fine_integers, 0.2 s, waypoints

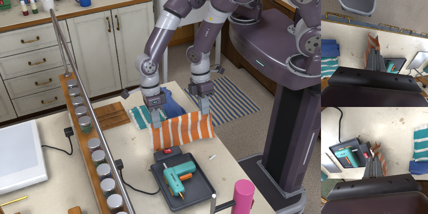R 539 46 926, 0 26 -97, -10 -96 -25, 3. L 351 49 926, -1 26 -97, -1 97 26, 3. Base. Camera 823 925 1780, -25 -72 -64, -93 36 -4
53881,4573,92639,-28791,1448,220,256,35090,4912,92613,230,-31061,-4099,272,0,0,0

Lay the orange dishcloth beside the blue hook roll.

53891,3729,91749,-28859,1571,149,387,35099,4054,91740,235,-31076,-4063,419,3,-1,2
